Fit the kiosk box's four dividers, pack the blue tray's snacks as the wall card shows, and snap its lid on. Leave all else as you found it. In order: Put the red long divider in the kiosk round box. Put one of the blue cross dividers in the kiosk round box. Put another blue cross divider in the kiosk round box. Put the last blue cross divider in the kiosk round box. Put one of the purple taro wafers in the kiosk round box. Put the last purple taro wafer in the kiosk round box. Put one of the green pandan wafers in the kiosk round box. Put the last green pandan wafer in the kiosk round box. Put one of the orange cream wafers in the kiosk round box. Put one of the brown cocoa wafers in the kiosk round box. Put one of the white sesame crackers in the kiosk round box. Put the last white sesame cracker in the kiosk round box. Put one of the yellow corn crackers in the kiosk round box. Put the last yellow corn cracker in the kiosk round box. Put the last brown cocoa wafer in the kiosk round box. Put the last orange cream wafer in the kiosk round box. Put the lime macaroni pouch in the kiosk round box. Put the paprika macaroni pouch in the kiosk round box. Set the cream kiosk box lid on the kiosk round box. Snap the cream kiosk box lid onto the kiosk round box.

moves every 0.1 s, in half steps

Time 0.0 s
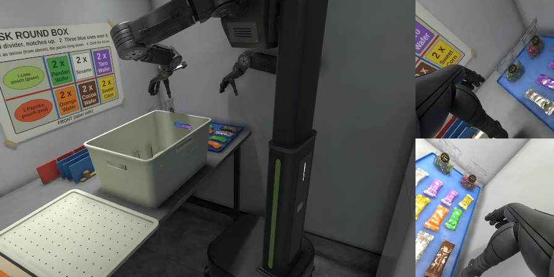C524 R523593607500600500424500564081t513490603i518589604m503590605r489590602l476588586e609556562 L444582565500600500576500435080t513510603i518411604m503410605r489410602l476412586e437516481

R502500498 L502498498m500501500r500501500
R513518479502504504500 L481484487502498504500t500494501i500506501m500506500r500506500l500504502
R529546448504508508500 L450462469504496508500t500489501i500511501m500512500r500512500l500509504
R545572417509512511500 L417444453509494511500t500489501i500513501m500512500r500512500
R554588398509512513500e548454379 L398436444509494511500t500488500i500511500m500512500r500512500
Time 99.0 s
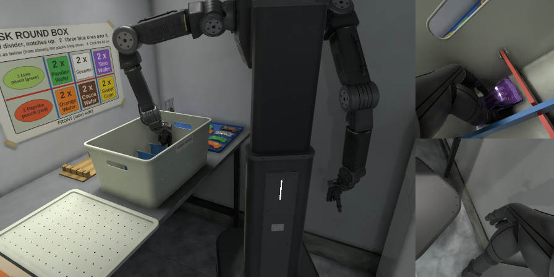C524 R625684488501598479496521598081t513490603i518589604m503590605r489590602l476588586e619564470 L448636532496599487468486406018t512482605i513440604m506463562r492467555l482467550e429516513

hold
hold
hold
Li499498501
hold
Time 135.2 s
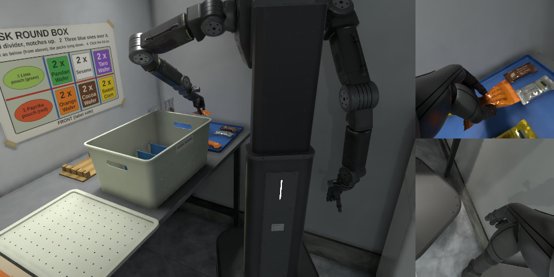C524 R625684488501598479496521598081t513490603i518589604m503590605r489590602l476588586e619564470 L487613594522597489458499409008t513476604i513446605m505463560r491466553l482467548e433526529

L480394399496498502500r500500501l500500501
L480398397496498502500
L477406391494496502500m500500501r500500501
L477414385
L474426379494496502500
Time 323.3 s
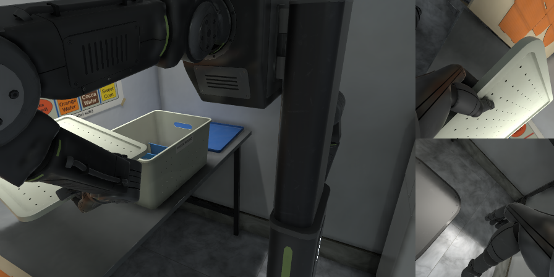C524 R572684462518598490414521547081t513490603i518589604m503590605r489590602l476588586e585564447 L423580377423487562510401492000t513466604i517456606m503457605r490458602l477459591e452507303

L500500498
hold
hold
L500498502502500502500
hold
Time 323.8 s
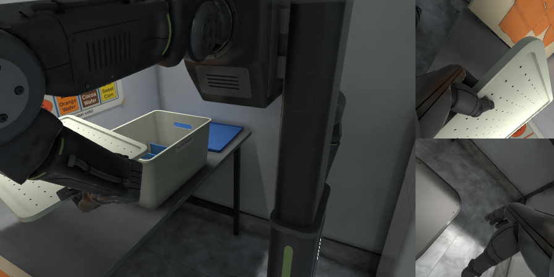C524 R572684461518598490414521547081t513490603i518589604m503590605r489590602l476588586e585564447 L423580376423487562510401492000t513466604i517456606m503457605r490458602l477459591e452507303

hold
L500498502
hold
hold
hold
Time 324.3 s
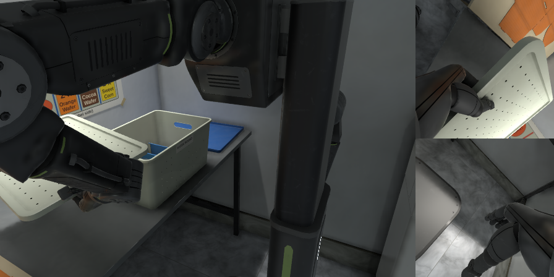C524 R572684462518598490414521547081t513490603i518589604m503590605r489590602l476588586e585564447 L423580377423486562511401491000t513466604i517456606m503457605r490458602l477459591e452507303

L494498528500516502500
L487498555500532502500
L481498577500544504500
L477498586498550504500
L475498588498552504500
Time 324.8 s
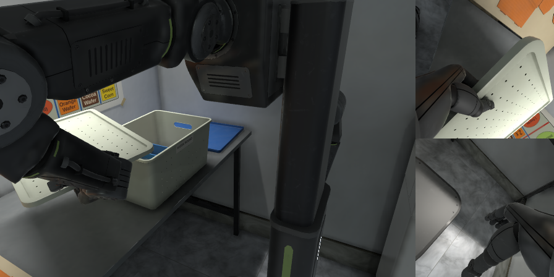C524 R572684462518598490414521547081t513490603i518589604m503590605r489590602l476588586e585564447 L421580387436486576510401490000t513466604i517456606m503457605r490458602l477459591e451508304

L476498590498552504500
L476498590498552504500
L476498590498552504500
L476498590498552502500
L476498594498554502500
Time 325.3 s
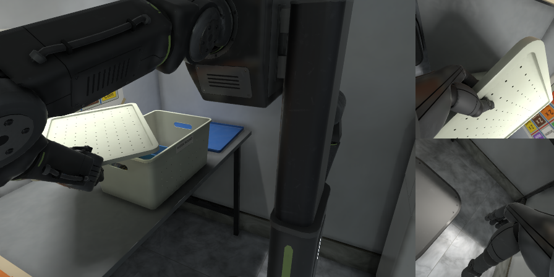C524 R572684462518598490414521547081t513490603i518589604m503590605r489590602l476588586e585564447 L418580404466487593508401489000t513466604i517456606m503457605r490458602l477459591e448515307

L476498594498554502500
L476498594498552504500
L476496592500550504500
L476494594500550504500
L476496594500550504500
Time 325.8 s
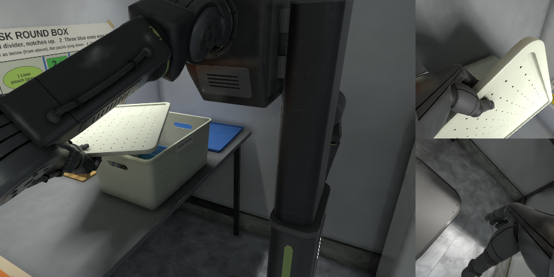C524 R572684462518598490414521547081t513490603i518589604m503590605r489590602l476588586e585564447 L414580422502488599506401488000t513466604i517456606m503457605r490458602l477459591e444531315

L476498594500552504500
L476500594500552502500
L476506594500550502500
L476520594500548502500
L479536587500546504500
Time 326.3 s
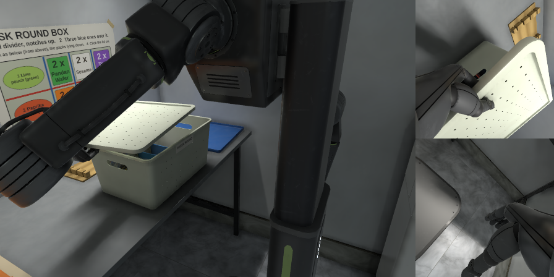C524 R572684462518598490414521547081t513490603i518589604m503590605r489590602l476588586e585564447 L410582440536490593504401487000t513466604i517456606m503457605r490458602l477459591e435544336

L488532563502532502500
hold
L501506512502506500500
hold
hold
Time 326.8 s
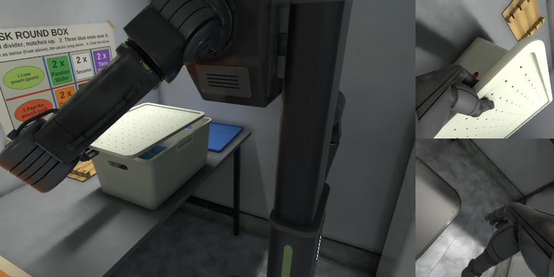C524 R572684462518598490414521547081t513490603i518589604m503590605r489590602l476588586e585564447 L408586448549490586504401487000t513466604i517456606m503457605r490458602l477459591e432548348

L502498500500500498500t502472486i498521490r501506496
hold
hold
L502498500502500496500
Lr500505497
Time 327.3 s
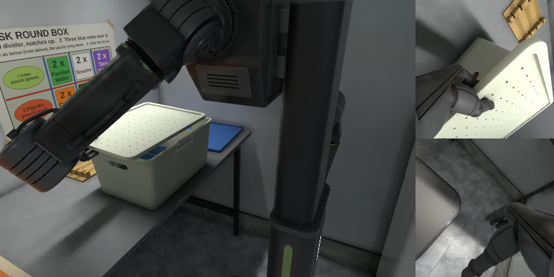C524 R572684462518598490414521547081t513490603i518589604m503590605r489590602l476588586e585564447 L408586448549491586503401487000t513467604i518457606m503457605r490458602l477459591e432548349

hold
hold
L502516500502498496500
L502536500500498494500
L502550500
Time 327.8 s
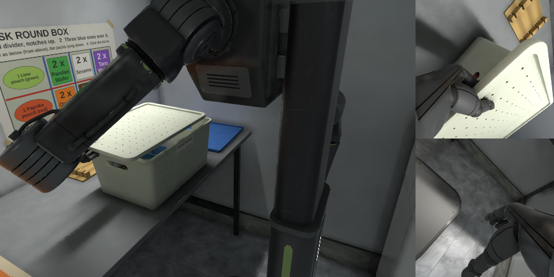C524 R572684462518598490414521547081t513490603i518589604m503590605r489590602l476588586e585564447 L408588448549489587501401487000t513467604i518457606m503457605r489458602l477459591e433549349

L500550500500498494500
L500542500
L502532502498498500500t501478490i498515493m501504498r501504498
L502520500t500492497i499505498m500501499r500501499
Lt500501500i500499500m500499500r500499500l500499500
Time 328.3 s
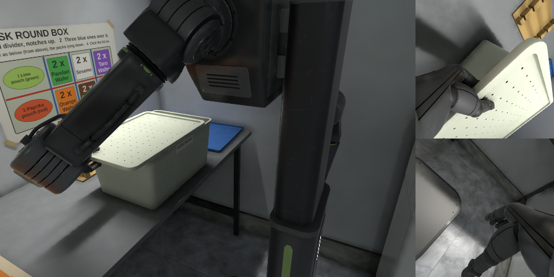C524 R572684462518598490414521547081t513490603i518589604m503590605r489590602l476588586e585564447 L408596448548490587500401489000t513467604i518456606m503456605r489457602l477459591e434552353

Lt500501500i500499500m500499500r500499500
L502500500t500502500i500498500m500498500r500498500l499498500
Lt500502500i500498500m500497500r500497500l500497500
Lt500505500i500494500m500494500r500494500l499492500
Lt500510500i500487500m500490500r501492500l500486500
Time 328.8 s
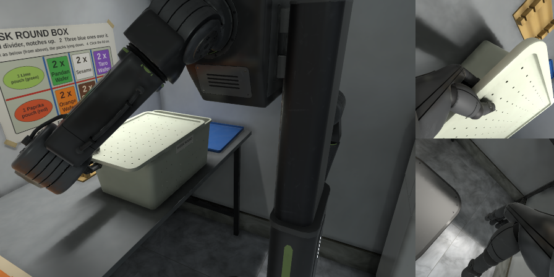C524 R572684462518598490414521547081t513490603i518589604m503590605r489590602l476588586e585564447 L408597448548490587500401489006t513471605i518453606m503452605r489453602l477455591e434552353

Lt500514500i500485500m500487500r501489500l500482501
Li499487499m500487500r501486500
Li500493499r500490501l500490500
Lr500493500
hold
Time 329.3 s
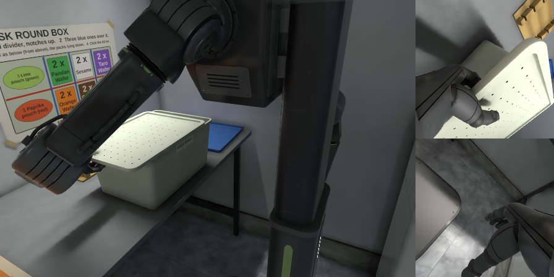C524 R572684462518598490414521547081t513490603i518589604m503590605r489590602l476588586e585564447 L408597448548490587500401489035t513484605i518437605m503437605r489438602l477435592e434552353

Lr500499500
L500498496
L491498481496500500500
L482498461492500499500
L473500448488500499500
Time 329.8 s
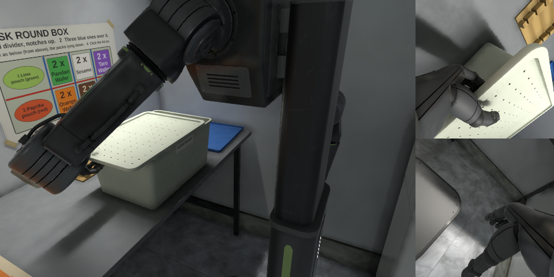C524 R572684462518598490414521547081t513490603i518589604m503590605r489590602l476588586e585564447 L407597445548492588500400491036t513485605i518436605m503436605r489437602l476434592e434551352

L470500440486500499500t500502500i500498500m500498500r500497500l500498500
L470500440484500501500
L474500441482502503500
L491502452475502510500
L506504464469500514500
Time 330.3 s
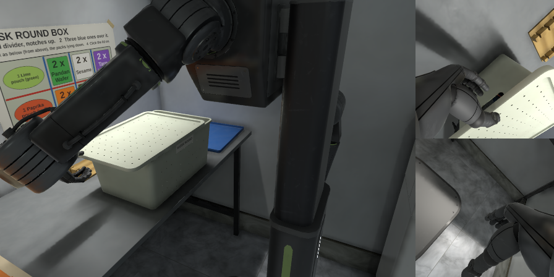C524 R572684462518598490414521547081t513490603i518589604m503590605r489590602l476588586e585564447 L402598434548504588502400504039t513487605i518435605m503435605r489434602l477433592e432546347

L520504475463500520500
L525506478461500520500
L527506478459500523500
L527506478459500523500
L527506480459500523500
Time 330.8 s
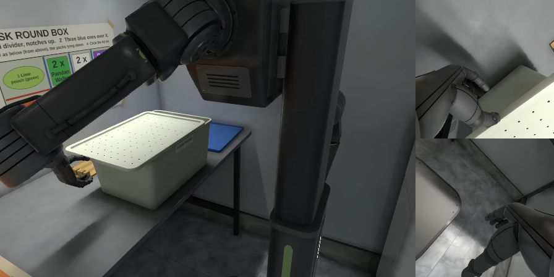C524 R572684462518598490414521547081t513490603i518589604m503590605r489590602l476588586e585564447 L406600429545534583517406530039t513487605i518435605m503434605r489434602l477433592e430540340

L525506482461500520500
L519504487471500514500
hold
hold
hold
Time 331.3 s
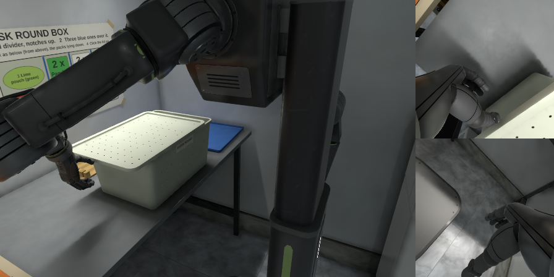C524 R572684462518598490414521547081t513490603i518589604m503590605r489590602l476588586e585564447 L409601427541550576523413544039t513487605i518435605m503434605r489434602l477433592e429536339

hold
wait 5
L509500511
L513500523
L520500533
L520498537
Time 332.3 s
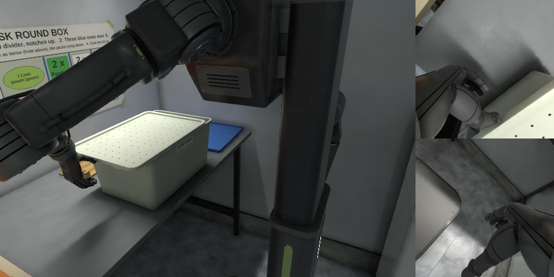C524 R572684462518598490414521547081t513490603i518589604m503590605r489590602l476588586e585564447 L410602429542550576523413544039t513487605i518435605m503434605r489434602l477433592e428537341

L522498539
L523498541
L521500541t500501500
L521500541
L520500539500500502500
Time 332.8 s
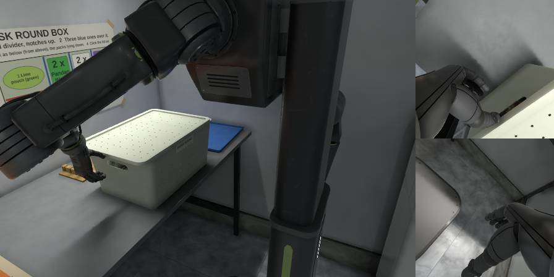C524 R572684462518598490414521547081t513490603i518589604m503590605r489590602l476588586e585564447 L414602437542550576523413544039t513487605i518435605m503434605r489434602l477433592e427539346

L520498539
L516498527t500501500
hold
L498492494
L491488481
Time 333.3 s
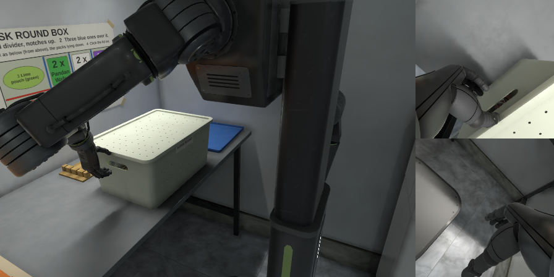C524 R572684462518598490414521547081t513490603i518589604m503590605r489590602l476588586e585564447 L416601442541550576524413544040t513487605i518435605m503434605r489434602l477433592e427541349

L491488479
hold
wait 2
L500498500
hold
hold
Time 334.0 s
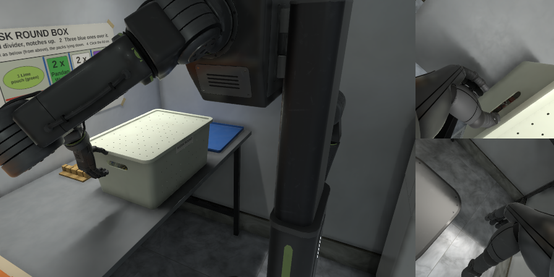C524 R572684462518598490414521547081t513490603i518589604m503590605r489590602l476588586e585564447 L415600439541550576524413544040t513487605i518435605m503434605r489434602l477433592e427539347

hold
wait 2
L502454502e488476495
L504410508t500497500i500503500m500502500r500503500l500503500
L516382529498500500500t500495500i500505500m500505500r500505500l500505500
L532382556496502502500t500495500r500505500e468456536
